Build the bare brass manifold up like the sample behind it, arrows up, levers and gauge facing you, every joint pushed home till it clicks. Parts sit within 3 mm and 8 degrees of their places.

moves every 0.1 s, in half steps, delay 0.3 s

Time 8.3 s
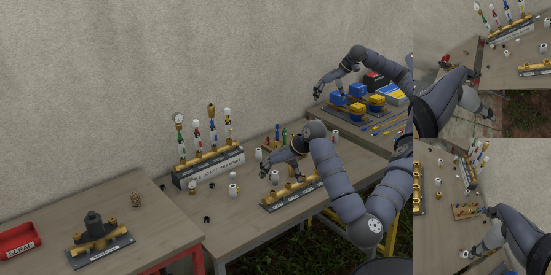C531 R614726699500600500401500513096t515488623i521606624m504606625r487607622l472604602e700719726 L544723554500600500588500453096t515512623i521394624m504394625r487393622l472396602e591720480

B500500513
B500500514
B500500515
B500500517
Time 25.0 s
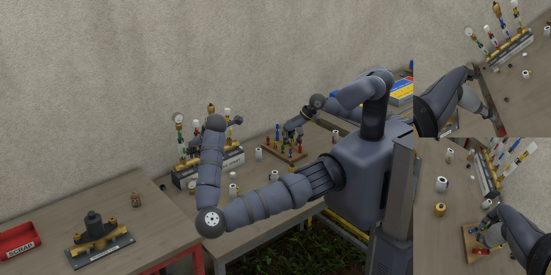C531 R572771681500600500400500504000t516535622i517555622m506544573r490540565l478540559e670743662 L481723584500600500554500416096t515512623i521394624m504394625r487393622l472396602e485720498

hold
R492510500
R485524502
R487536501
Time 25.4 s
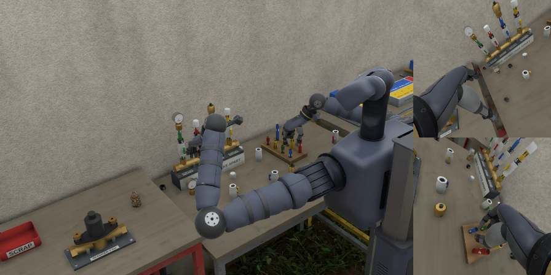C531 R572771682500600500400500504013t515527624i515566625m506544574r490540566l478540560e670743662 L481723584500600500554500416096t515512623i521394624m504394625r487393622l472396602e485720498

R496540501t500506500i500497500
R500532500502500501500t500507500i500496500
R500522500
R500510500t500505500i500496500
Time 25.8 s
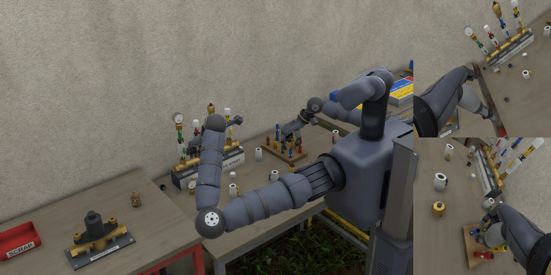C531 R570778682500600499400500504012t515528625i515566625m506544574r490540566l478540560e668746661 L481723584500600500554500416096t515512623i521394624m504394625r487393622l472396602e485720498

Rt500505500i500496500
Rt500505500i500496500
Rt500503499i500497499
Rt501508497i501493497m500500498r500500498l501500498
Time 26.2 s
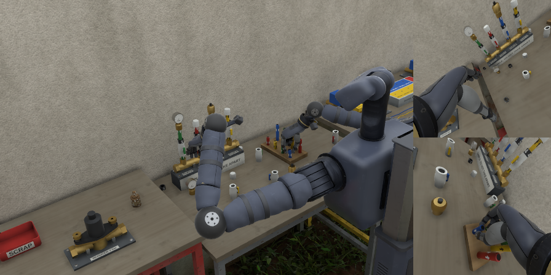C531 R570781682500600500400500504003t515535625i515562626m506544574r490540566l478540560e668747661 L481723584500600500554500416096t515512623i521394624m504394625r487393622l472396602e485720498

Rt502512495i502488496m500500497r500500497
Rt502513495l501500497
Rm500500497r500500497
R500496500t501512496i502488496m500500497r500500497l500500498
R500484500m500500497l500500498
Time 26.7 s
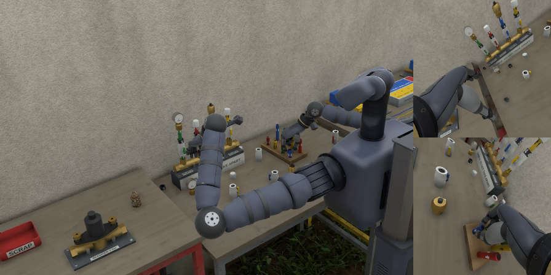C531 R570781682500600500400500504001t515536624i515561625m506544572r490540564l479540558e668747661 L481723584500600500554500416096t515512623i521394624m504394625r487393622l472396602e485720498

R501470498m500500497r500500497l500500498
R501450490e503474511
R502434480m500500497r500501497l500501498
R504434455
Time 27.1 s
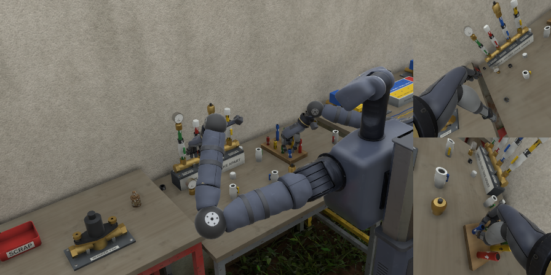C531 R570779682500600500400500504001t515536624i516561625m506544569r490540561l479540555e668746661 L481723584500600500554500416096t515512623i521394624m504394625r487393622l472396602e485720498

R507442431m500500497r500501498l500501498
R509454415499500502500
R510466407m500500497r499501499l500501498
R511480403
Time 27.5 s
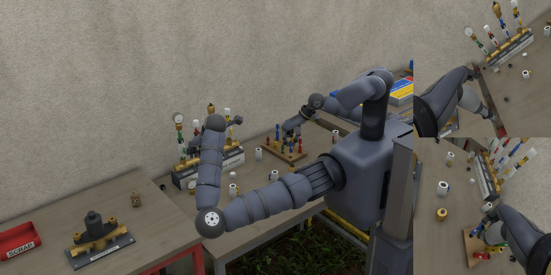C531 R571766675500600500400500504001t515536624i516561625m506544566r490541558l478541553e670741663 L481723584500600500554500416096t515512623i521394624m504394625r487393622l472396602e485720498

R509488401
R509496401m500501499r500501499
R508504405499498502500
R507516423
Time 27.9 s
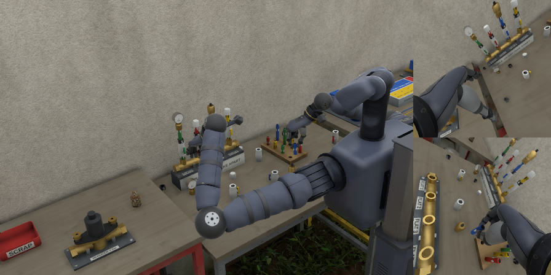C531 R573760655499600501400499504001t515536624i516561625m507544563r490542557l478542551e671741663 L481723584500600500554500416096t515512623i521394624m504394625r487393622l472396602e485720498

R507524446
R504516472
R500506492
hold
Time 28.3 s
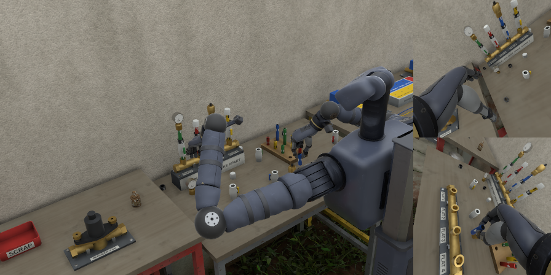C531 R574761637498600501400498503002t515536624i516561625m507545562r490542556l478542551e669745662 L481723584500600500554500416096t515512623i521394624m504394625r487393622l472396602e485720498

hold
R506504487499500504500
R511508476500500506500
R511508474500500506500
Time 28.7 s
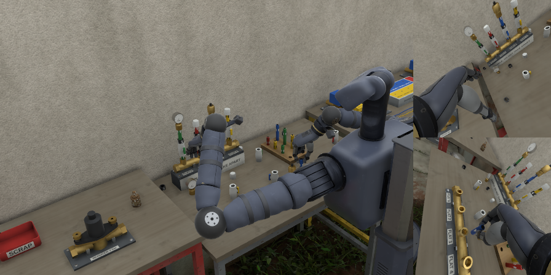C531 R574763634498600501400498503002t515536624i516561625m507545562r490542556l478542551e669745662 L481723584500600500554500416096t515512623i521394624m504394625r487393622l472396602e485720498

R510508480500500506500
R505512489499500504500
R501516496
R500518500
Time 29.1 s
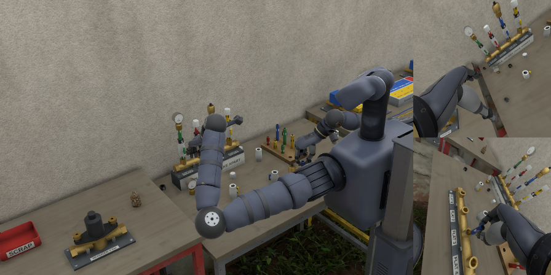C531 R576764630494600501400494503002t515536624i516561625m507545562r490542556l478542551e672748660 L481723584500600500554500416096t515512623i521394624m504394625r487393622l472396602e485720498

R500516500
R502510501
hold
hold
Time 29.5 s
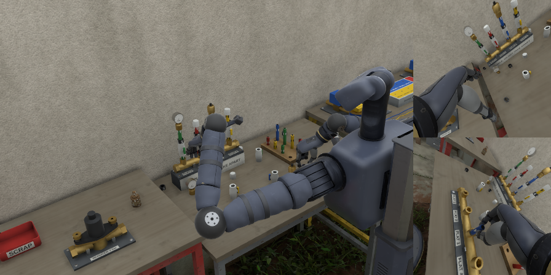C531 R576768629492600500400492503001t515536624i516561625m507545562r490542556l478542551e673749659 L481723584500600500554500416096t515512623i521394624m504394625r487393622l472396602e485720498

hold
R500506500
R500512500t500508497i501491497r500501500
R500510500t500503499i500497499r500501500
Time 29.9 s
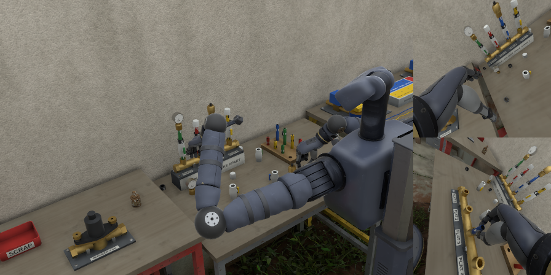C531 R577769629493600500400493503002t515536624i516561625m507545562r490542556l478542551e674750658 L481723584500600500554500416096t515512623i521394624m504394625r487393622l472396602e485720498

R500506500t500499500i500501500r500499500
Rt500498500i500502500r500499500
Rt500497500i500503500
Rt500496500i500504500
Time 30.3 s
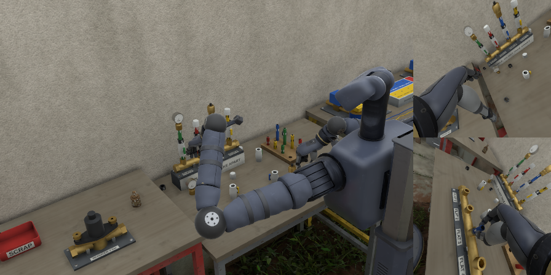C531 R576771629493600500400493503003t515535624i515562625m507545562r490543556l478542551e674751658 L481723584500600500554500416096t515512623i521394624m504394625r487393622l472396602e485720498

Rt501496500m500500501
Rt501495500i500501500m500499505r500498503l500499501
R500496500t500496500m500499506r500499506l501498505
R500484500m500500506r500499505l500498504
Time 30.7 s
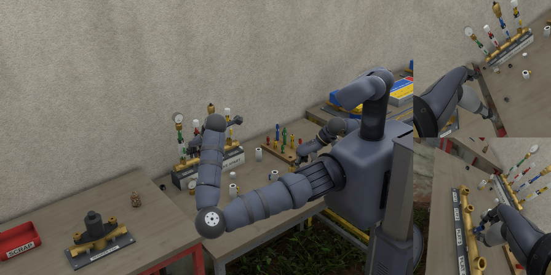C531 R577771629493600500400493503009t515531624i515566625m507545562r490542556l478542551e674751658 L481723584500600500554500416096t515512623i521394624m504394625r487393622l472396602e485720498

R499470502i500501500m500500503l501498504
R498458516m500500502r500500502l501498503
R492456535t500499500m500500502r500500502l501499503
R486470563501500498500r500500502
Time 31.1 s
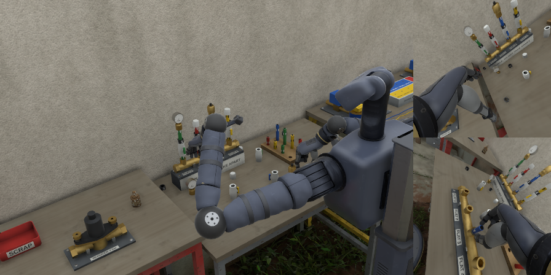C531 R576767629493600500400493503013t515528624i515566625m507544569r490540561l478539555e673749659 L481723584500600500554500416096t515512623i521394624m504394625r487393622l472396602e485720498

R480488586m500500502r500500502
R478500598499500496500m500500502r500500502l500501501
R478506600m500500502r500500502
R478508598501502498500m500500502l500501501
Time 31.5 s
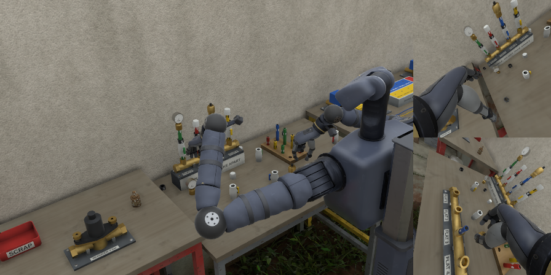C531 R574761642494600500400494503014t515527624i515567625m507544571r490540564l479538558e672744661 L481723584500600500554500416096t515512623i521394624m504394625r487393622l472396602e485720498

R478510598501502496500l500500501
R479512596m499500502
R477514595501500496500
R477514595
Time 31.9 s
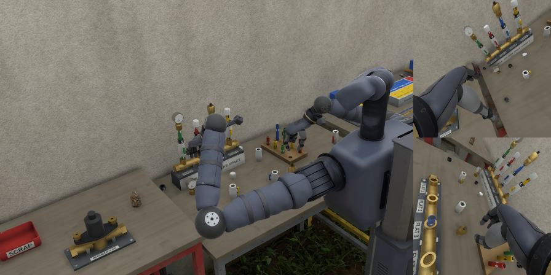C531 R569763663497600500400497504014t515527624i515567625m507544573r490540566l479539559e669742663 L481723584500600500554500416096t515512623i521394624m504394625r487393622l472396602e485720498

R478514593501500498500
R483512581501500498500
R487510561
R493506533
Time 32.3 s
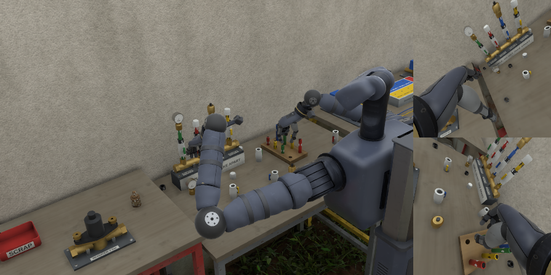C531 R564766683499600499400499503014t515527624i516567625m506544574r490540566l479539559e661740664 L481723584500600500554500416096t515512623i521394624m504394625r487393622l472396602e485720498

hold
hold
R502498501
R502502501
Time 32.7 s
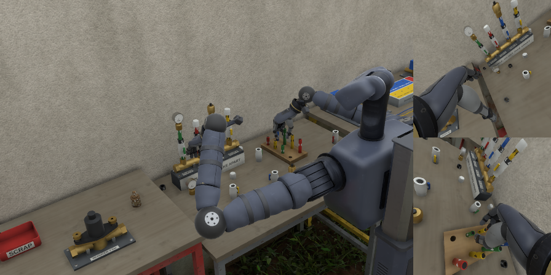C531 R563767692500600499400500503014t515527624i516567625m506544574r490540566l479539559e657739665 L481723584500600500554500416096t515512623i521394624m504394625r487393622l472396602e485720498

R500520500
R500540500
R500554500e506516493
R500556500t500503500i499497500
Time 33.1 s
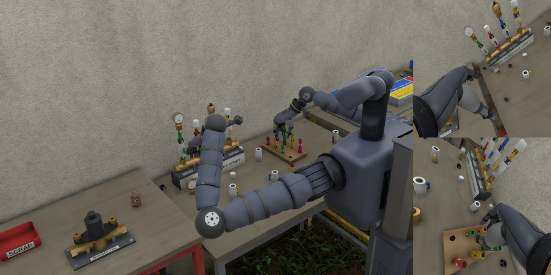C531 R563769692500600500400500504014t515527624i516567625m506544574r490540566l479539559e657740665 L481723584500600500554500416096t515512623i521394624m504394625r487393622l472396602e485720498

R502544501t500504500i500496500
R502530501i500496500
R500514500t500504500i500495500
Ri500496500
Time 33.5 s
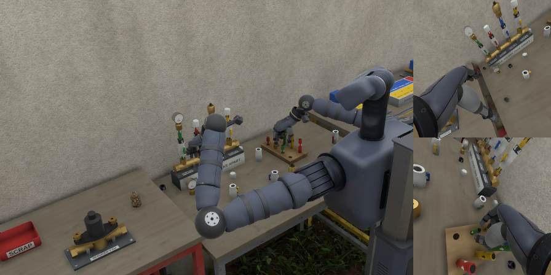C531 R563780692500600500400500503011t515529624i515566625m506544574r490540566l479539559e658744663 L481723584500600500554500416096t515512623i521394624m504394625r487393622l472396602e485720498

Rt500503500i500495500
Rt500503500i501495500
Rt500501500i500497500
Rt500504499i500496499m500500499
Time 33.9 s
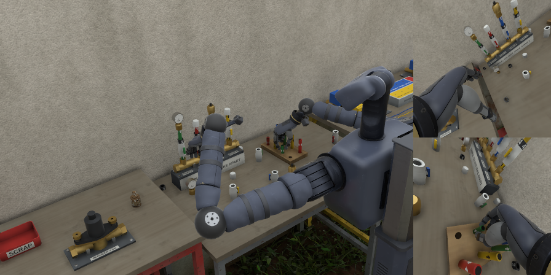C531 R563782692500600500400500503005t515532624i516561625m506544574r490540566l479539559e658745663 L481723584500600500554500416096t515512623i521394624m504394625r487393622l472396602e485720498

Rt501509497i501492497m501500497r500500497l501501498
Rt501513496i502488495
R500496500m500500497r500500497l501500497
R500482500t501513496i502488496m500500497r500500497l500500498
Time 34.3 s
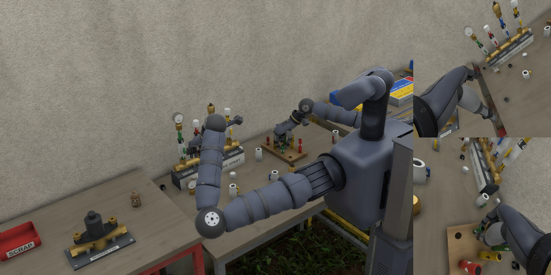C531 R563781692500600500400500503003t515533624i516559626m506544573r490540566l479539559e658745663 L481723584500600500554500416096t515512623i521394624m504394625r487393622l472396602e485720498

R501466498m500500497r500500497l500500498
R496448484m500500497r500500497l500500498
R491436464
R486438434m500500497r500500497l500501498
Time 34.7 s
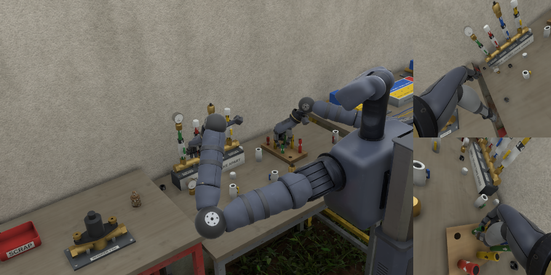C531 R563778692500600500400500503002t515534624i516559625m506544570r490540561l479540556e658743663 L481723584500600500554500416096t515512623i521394624m504394625r487393622l472396602e485720498

R480450409
R476464395500500500500m500500497r500501497l500501498
R475474391
R475480391m500500497l500501498
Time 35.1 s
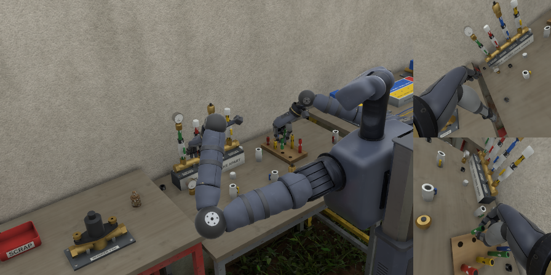C531 R560765679500600500400500504002t515534624i516559625m507544567r490540559l479540553e658740665 L481723584500600500554500416096t515512623i521394624m504394625r487393622l472396602e485720498

R475484391499500502500r499501499
R475488389
R475492389
R475496389m500501499r500502499e446504491
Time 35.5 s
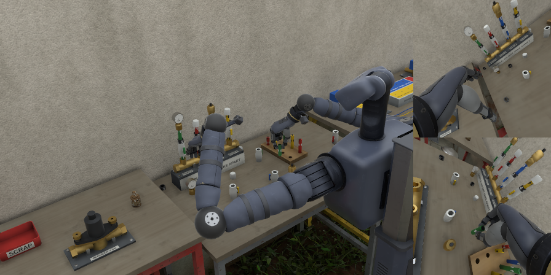C531 R554761656499600501400499504002t515534624i516559625m507545564r490541557l478541551e652741664 L481723584500600500554500416096t515512623i521394624m504394625r487393622l472396602e485720498

R475498389e441502489
R475502389498498501500
R476508393
R479518413
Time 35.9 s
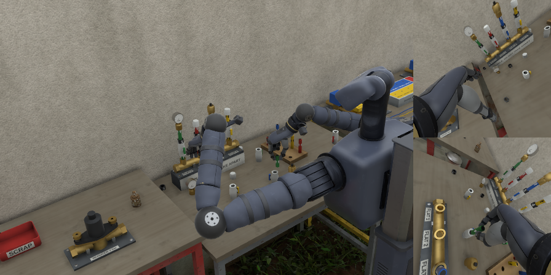C531 R549760632498600500400498504003t515534624i516559625m507545562r490543556l478542551e641743662 L481723584500600500554500416096t515512623i521394624m504394625r487393622l472396602e485720498

R485522435
R493516467
hold
R502500501
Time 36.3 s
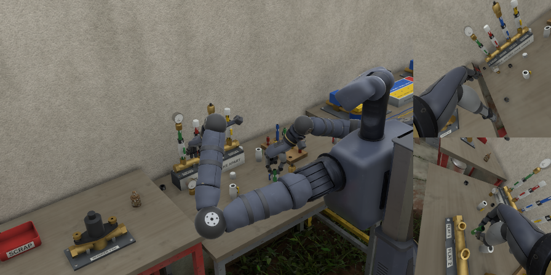C531 R544763613498600500400498503003t515534624i516559625m507546562r490543556l478542551e629746657 L481723584500600500554500416096t515512623i521394624m504394625r487393622l472396602e485720498

hold
R501500498
R497504489501500502500
R493506479
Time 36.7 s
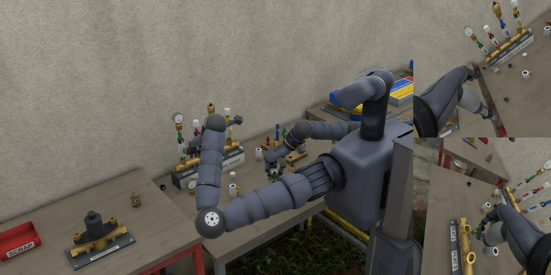C531 R544764612498600499400498503003t515534624i516559625m507546562r490543556l478542551e629747656 L481723584500600500554500416096t515512623i521394624m504394625r487393622l472396602e485720498

R493506479501500502500
R494508484
R497512489
R499516496
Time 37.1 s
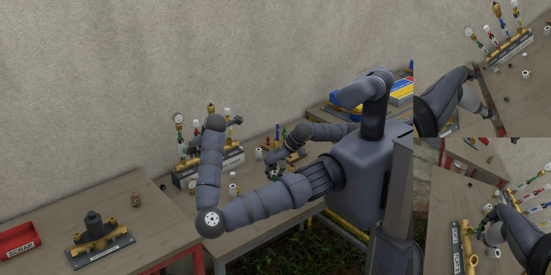C531 R543765608497600500400496504003t515534624i516559625m507546562r490543556l478542551e627748655 L481723584500600500554500416096t515512623i521394624m504394625r487393622l472396602e485720498

R502516501
R501516502
R500510500
hold
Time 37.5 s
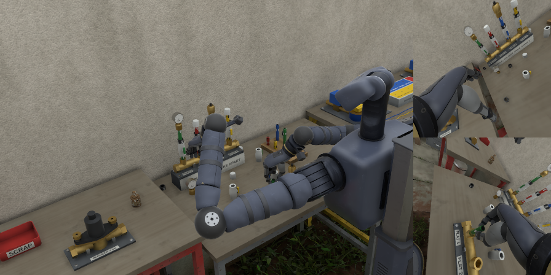C531 R543768607496600500400496504003t515534624i516559625m507546562r490543556l478542551e627749654 L481723584500600500554500416096t515512623i521394624m504394625r487393622l472396602e485720498

hold
hold
R502506501
R502512501t501509497i502491497
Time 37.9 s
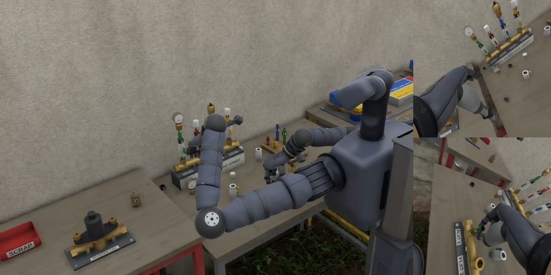C531 R542769607496600500400496504003t515534624i516559625m507546562r490543556l478542551e627750654 L481723584500600500554500416096t515512623i521394624m504394625r487393622l472396602e485720498

R500512500t500503499i500497499
Rt500499500i500501500
Rt500498500i499502500
Rt500497500i500503500
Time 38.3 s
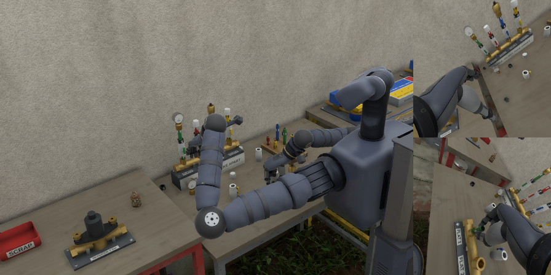C531 R542771607496600500400496503003t515534624i516559625m507546562r490543556l478542551e628751654 L481723584500600500554500416096t515512623i521394624m504394625r487393622l472396602e485720498

Rt500496500i499504500
Rt500496500i500505500m500499505r500498504l500500503
Rm500498507l500499503
R500498500i500502500m500499508r500498507l501498506
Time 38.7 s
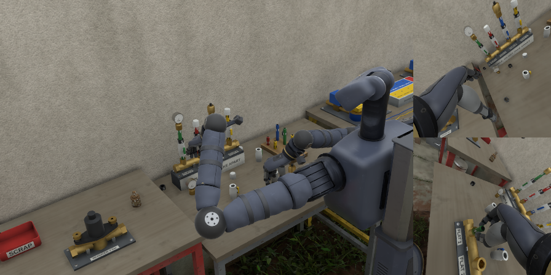C531 R542771607496600500400496503008t515531624i515562625m507546562r490543556l478542551e628751654 L481723584500600500554500416096t515512623i521394624m504394625r487393622l472396602e485720498

R500484500r500500504
R501468504t500499501i500501500m499501503r500500502l500500503
R504458522m499500502r500500502l500500502
R506456545t500499500m500500502r500500502l500500502
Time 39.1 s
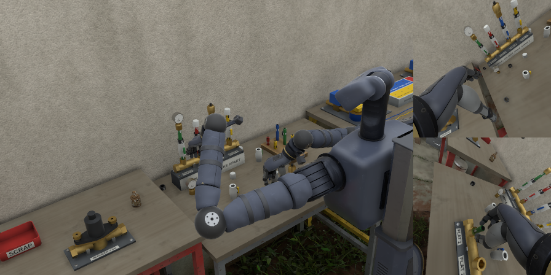C531 R542770607496600500400496504012t515528624i515566626m507544570r490541562l479540557e627751654 L481723584500600500554500416096t515512623i521394624m504394625r487393622l472396602e485720498

R510470576m500500502
R513486599m500500502r500500502
R516498611501500498500
R516502611r500499501
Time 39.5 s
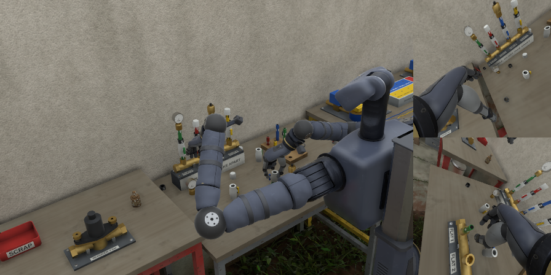C531 R544762616496600501400496503014t515527624i515567626m506544573r490541564l478540559e631746658 L481723584500600500554500416096t515512623i521394624m504394625r487393622l472396602e485720498

R515504610r500499501
R515504610
R515506610501502498500
R515506608
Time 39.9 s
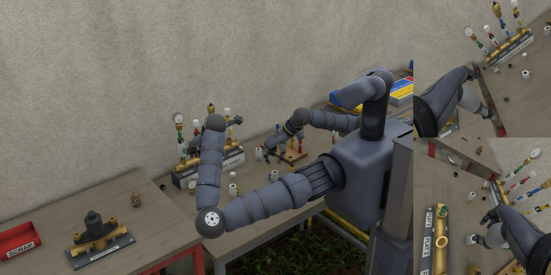C531 R547762640497600501400497503014t515527624i515567626m506544574r490540566l478540559e643743662 L481723584500600500554500416096t515512623i521394624m504394625r487393622l472396602e485720498

R515508608501500498500
R513508610
R515508610
R515508608
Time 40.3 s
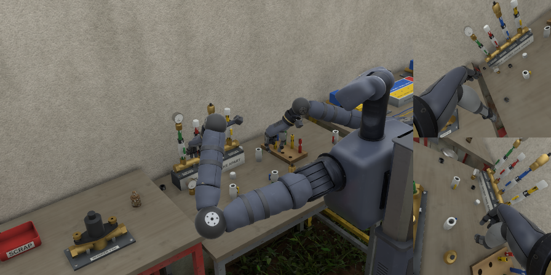C531 R550763663499600500400499504014t515527624i515567626m506544574r490540566l478540559e650741664 L481723584500600500554500416096t515512623i521394624m504394625r487393622l472396602e485720498

R515510608501502498500
R514510604
R512508591
R509508569
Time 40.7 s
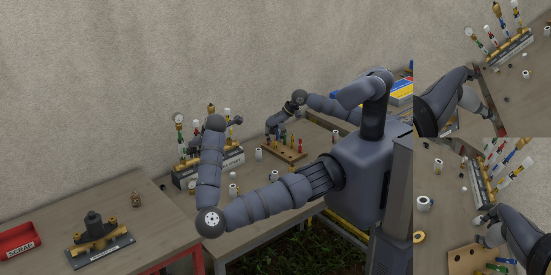C531 R554765687499600500400499504014t515527624i515567626m506544574r490540566l478540559e650738665 L481723584500600500554500416096t515512623i521394624m504394625r487393622l472396602e485720498

R506504537
R501500511
hold
hold
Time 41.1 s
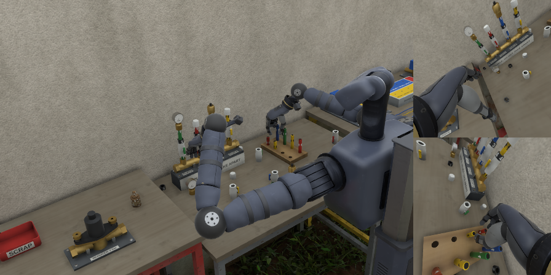C531 R556767702500600500400500504014t515527624i515567626m506544574r490540566l478540559e646736666 L481723584500600500554500416096t515512623i521394624m504394625r487393622l472396602e485720498

R500514500
R502530501e502506501
R500538500
R502540501
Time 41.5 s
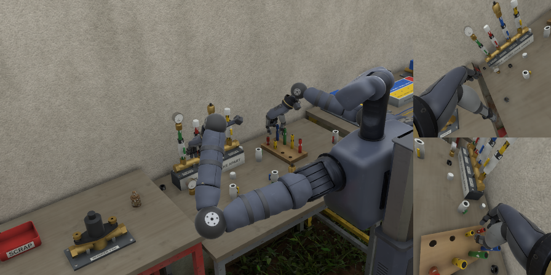C531 R555767702500600501400500504014t515527624i515567626m506544574r490540566l478540559e646736665 L481723584500600500554500416096t515512623i521394624m504394625r487393622l472396602e485720498

R500542500
R500540500t500504500i500495500
R498530499
R500520500t500504500i500494500
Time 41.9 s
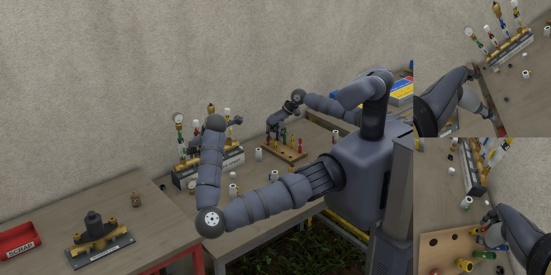C531 R556776702500600500400500504014t515527624i515567626m506544574r490540566l478540559e647739664 L481723584500600500554500416096t515512623i521394624m504394625r487393622l472396602e485720498

R502510501t500504500i500494500
Ri500494500
Rt500504500i501494500
Rt500501500i500497499
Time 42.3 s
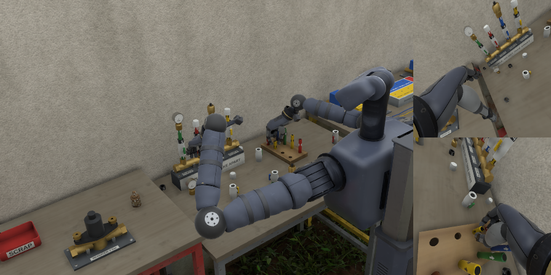C531 R555781702500600500400500504006t515531624i516561626m506544574r490540566l478540559e647741664 L481723584500600500554500416096t515512623i521394624m504394625r487393622l472396602e485720498

Rt500506498i501493497m500500499r500500499l501500499
R500500500t501511496i502489495m500500497r500500497l501500497
Rt501514496i502488496
Rm500500497r500500497
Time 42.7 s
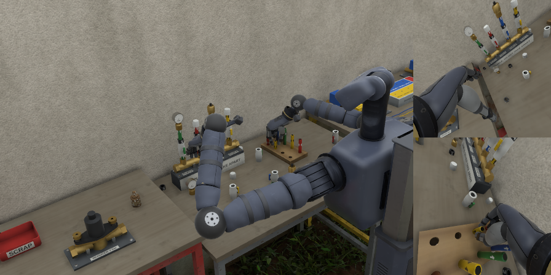C531 R556781702500600500400500504005t515531625i516558626m506544574r490540566l478540559e647741664 L481723584500600500554500416096t515512623i521394624m504394625r487393622l472396602e485720498

R500496500m500500497r500500497l500500498
R500484500i502487495m500500497l500500498
R501468496m500500497r500500497l500501498
R512456480500498500500
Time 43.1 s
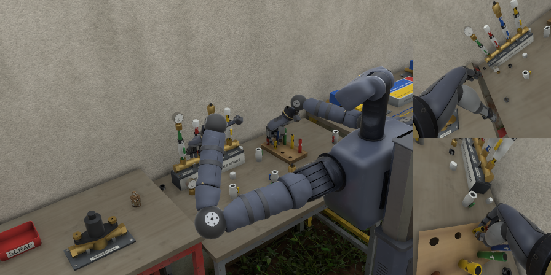C531 R556781702500600500400500504003t515533624i516558626m506544570r490540562l479540556e647741664 L481723584500600500554500416096t515512623i521394624m504394625r487393622l472396602e485720498

R524454459498496499500t502512496i502488496m500500497r500501497l500501498
R539460436500494500500
R550468419500492500500
R555476410498492499500m500500497r500501498l500501498e576502497
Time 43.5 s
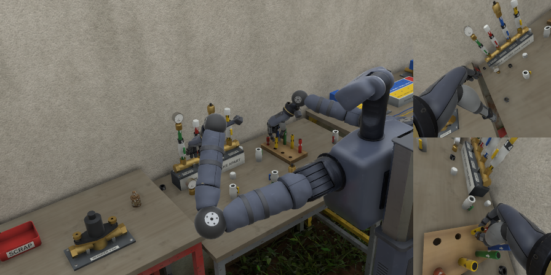C531 R558773698500600500400500503003t515533624i516557625m506544567r490540559l479541554e651739665 L481723584500600500554500416096t515512623i521394624m504394625r487393622l472396602e485720498

R555480410498492501500e572496495
R553482409499492502500e569500491
R553484407498490501500r499501499
R555484408498490499500
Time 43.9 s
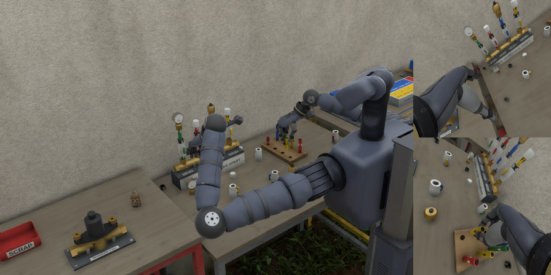C531 R569767680499600501400499497003t515533624i516558626m506545564r490541557l478542551e667740664 L481723584500600500554500416096t515512623i521394624m504394625r487393622l472396602e485720498

R555486408498492499500
R555486408498492501500
R552486411498492501500
R545490423498494499500
